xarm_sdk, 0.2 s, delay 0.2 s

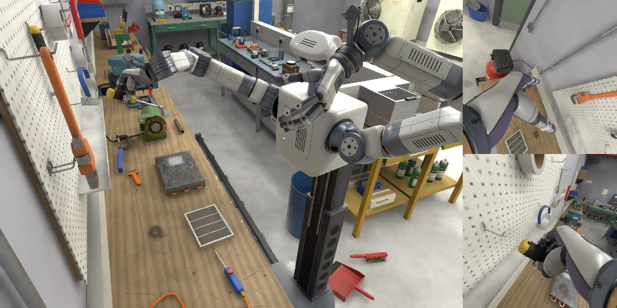R 645 -323 1480, 52 -22 -82, 3 -96 27, 22, tips 11 26 123, 22 63 125, 4 63 125, -13 62 122, -27 62 109. L 405 243 1624, 71 -61 -36, -45 -78 43, 96, tips 15 12 123, 21 -106 124, 4 -106 125, -13 -107 122, -28 -104 102. Base. Camera 811 735 1891, -41 -73 -55, -87 50 -1
right.set_servo_cartesian([644.8, -323.2, 1479.5, 161.7, -29.7, 10.9])
right.set_gripper_position(198)
right.move_thumb(11.3, 25.8, 123.4)
right.move_index(22.3, 63.1, 125.3)
right.move_middle(4.1, 63.2, 124.9)
right.move_ring(-12.7, 61.7, 122.3)
right.move_little(-27.3, 62.2, 108.9)
left.set_servo_cartesian([405.4, 243.2, 1623.9, 130.0, -55.9, 14.7])
left.set_gripper_position(850)
left.move_thumb(15.0, 12.0, 123.1)
left.move_index(21.1, -105.7, 124.2)
left.move_middle(4.0, -106.2, 125.3)
left.move_ring(-12.6, -106.9, 121.5)
left.move_little(-28.2, -104.4, 102.2)
base.move(0.0, 0.0, 0.0)

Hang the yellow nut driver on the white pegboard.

right.set_servo_cartesian([691.5, -342.5, 1506.8, 161.0, -32.1, 6.5])
right.set_gripper_position(63)
right.move_thumb(16.1, 67.8, 104.5)
right.move_index(19.5, 39.9, 115.7)
right.move_middle(4.7, 51.6, 120.0)
right.move_ring(-12.2, 53.9, 119.4)
right.move_little(-27.0, 59.4, 108.3)
left.set_servo_cartesian([405.7, 243.5, 1623.8, 130.0, -55.8, 14.7])
left.move_index(21.1, -105.6, 124.2)
base.move(0.0, 0.1, 0.0)
